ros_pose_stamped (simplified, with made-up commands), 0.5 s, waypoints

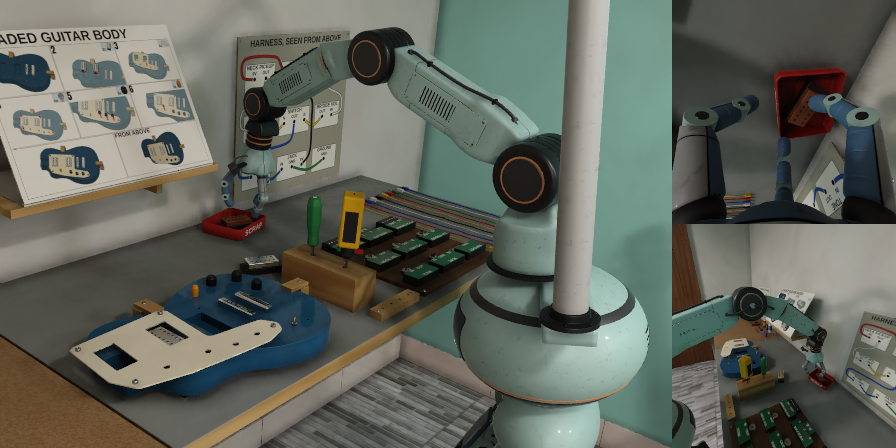R 605 -315 36, 15 -6 -99, 71 -68 15, 65, tips 0 -40 146, 35 20 146, -35 20 146. Base. Camera 53 1299 626, 19 -92 -34, -97 -23 7
pose: {position: {x: 0.6045, y: -0.3152, z: 0.0363}, orientation: {x: 0.916, y: 0.393, z: 0.057, w: 0.058}}
gripper: {position: 0.0647}
thumb: {thumb_x: 0.0000, thumb_y: -0.0404, thumb_z: 0.1464}
index: {index_x: 0.0348, index_y: 0.0201, index_z: 0.1464}
middle: {middle_x: -0.0349, middle_y: 0.0203, middle_z: 0.1461}
base: {forward: 0.0000, left: 0.0000, turn_left: 0.000}

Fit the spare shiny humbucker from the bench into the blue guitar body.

pose: {position: {x: 0.5179, y: -0.1625, z: 0.0337}, orientation: {x: 0.944, y: 0.329, z: 0.004, w: 0.001}}
gripper: {position: 0.0650}
thumb: {thumb_x: 0.0000, thumb_y: -0.0402, thumb_z: 0.1464}
index: {index_x: 0.0355, index_y: 0.0199, index_z: 0.1465}
middle: {middle_x: -0.0358, middle_y: 0.0210, middle_z: 0.1463}
base: {forward: 0.0001, left: 0.0000, turn_left: 0.000}
